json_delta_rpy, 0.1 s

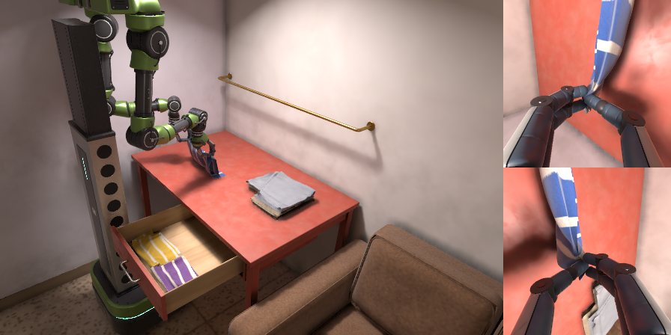R 409 -147 935, 58 -1 -81, 81 -5 58, 0, tips 0 -8 145, 12 2 146, -12 3 146. L 414 84 934, 58 -1 -81, -81 1 -58, 0, tips 0 6 141, 12 -7 144, -12 -8 144. Base. Camera -534 -1519 1747, 59 65 -47, 76 -65 4

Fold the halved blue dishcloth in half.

{"right": {"position": {"x": -7.3, "y": -0.3, "z": -5.9}, "rotation": {"roll": 0.0, "pitch": 0.9, "yaw": 0.0}}, "left": {"position": {"x": -7.0, "y": 0.7, "z": -5.2}, "rotation": {"roll": 0.0, "pitch": 0.7, "yaw": 0.0}}}
